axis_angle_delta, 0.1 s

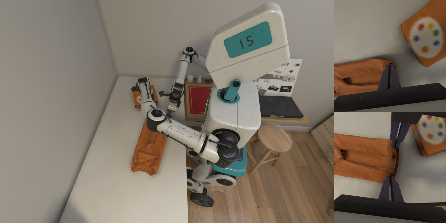R 367 -83 843, 19 2 -98, 8 -100 0, 7. L 496 -72 843, -9 -1 -100, 8 -100 0, 4. Base. Camera 197 559 1675, 17 -62 -77, -96 -29 1

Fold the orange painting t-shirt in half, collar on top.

right position: 0.0 0.0 0.2; rotation: -0.97 -0.25 -0.03 0.3; gripper: 0.8
left position: 0.0 0.0 0.3; gripper: 0.1
base: 0.0 0.0 0.0
